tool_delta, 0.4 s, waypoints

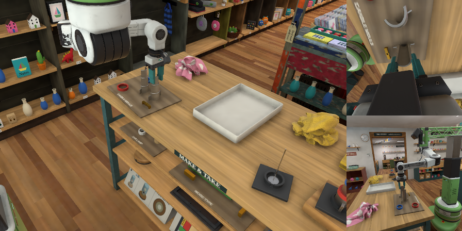R -55 638 1109, 0 100 0, 72 0 70, 38. Base. Camera 757, 2 61 79, 100 -4 0

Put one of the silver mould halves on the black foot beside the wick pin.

R488499437500500508492 B500500500
